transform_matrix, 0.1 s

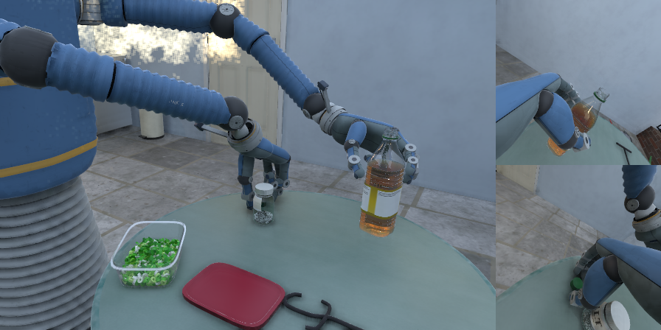R 670 327 746, 0 0 -100, 20 98 0, 52, tips 26 36 198, 41 114 200, 11 114 200, -18 65 106. L 991 382 882, 44 -78 -45, -87 -49 0, 94, tips 26 -15 198, 42 -134 200, 11 -135 200, -19 -65 106. Camera 1162 -536 1233, -49 79 -36, 85 53 1
right matrix: -0.980 0.199 -0.001 0.670 0.199 0.980 -0.001 0.327 0.001 -0.001 -1.000 0.746; gripper: 0.052; thumb: 0.026 0.036 0.198; index: 0.041 0.114 0.200; middle: 0.011 0.114 0.200; ring: -0.018 0.065 0.106
left matrix: 0.226 -0.871 0.437 0.991 -0.392 -0.492 -0.777 0.382 0.892 0.004 -0.452 0.882; gripper: 0.094; thumb: 0.026 -0.015 0.198; index: 0.042 -0.134 0.200; middle: 0.011 -0.135 0.200; ring: -0.019 -0.065 0.106

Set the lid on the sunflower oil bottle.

right matrix: -0.980 0.201 0.004 0.670 0.201 0.980 -0.002 0.327 -0.004 -0.001 -1.000 0.744
left matrix: 0.227 -0.867 0.443 0.993 -0.392 -0.498 -0.774 0.379 0.891 0.002 -0.453 0.880; index: 0.041 -0.136 0.200; ring: -0.019 -0.064 0.106
